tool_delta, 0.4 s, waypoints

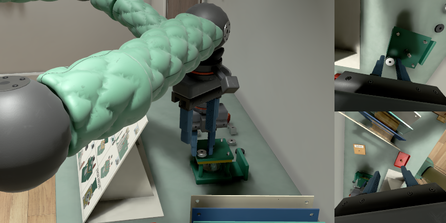R 73 533 938, 0 100 0, -72 0 -70, 58. L 105 746 1214, 0 100 0, 98 0 19, 31. Camera 845, 1 46 89, 100 -2 0

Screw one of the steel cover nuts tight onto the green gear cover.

R500500500 L500500500500500396500
